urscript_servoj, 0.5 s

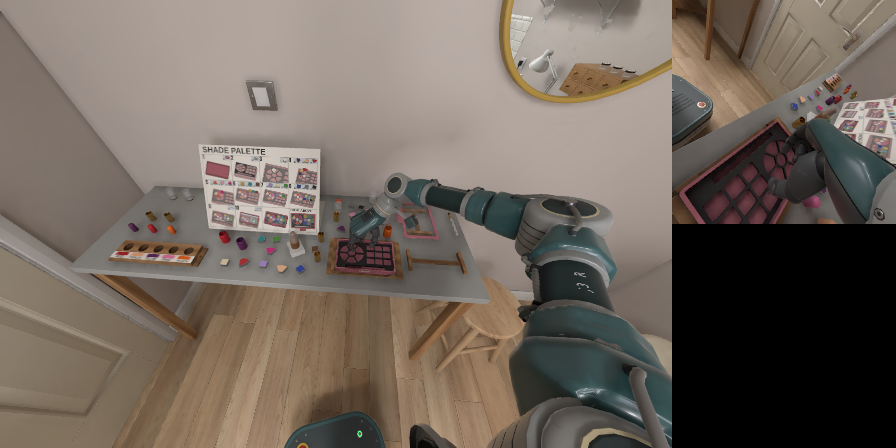R joints 79 51 -99 77 125 -62 -80, 545 -199 64, -2 -2 -100, -4 100 -2, 27, tips 15 17 124, 15 76 125, 6 43 74, -10 40 66, -21 39 59. Torso joints 707. Base. Camera 133 -22 629, 68 -15 -72, -22 -98 0
servoj([1.3855, 0.8893, -1.7204, 1.3457, 2.1742, -1.0828, -1.3940])
rq_move(183)
set_thumb([0.015, 0.017, 0.124])
set_index([0.015, 0.076, 0.125])
set_middle([0.006, 0.043, 0.074])
set_ring([-0.010, 0.040, 0.066])
set_little([-0.021, 0.039, 0.059])
set_torso([0.707])
set_base([0.000, 0.000, 0.0000])

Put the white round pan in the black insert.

servoj([1.4875, 0.9553, -1.8637, 1.4298, 1.9792, -0.6629, -0.6547])
rq_move(204)
set_thumb([0.014, 0.020, 0.124])
set_index([0.015, 0.072, 0.125])
set_middle([0.006, 0.043, 0.075])
set_ring([-0.011, 0.040, 0.066])
set_little([-0.021, 0.039, 0.060])
set_torso([0.710])
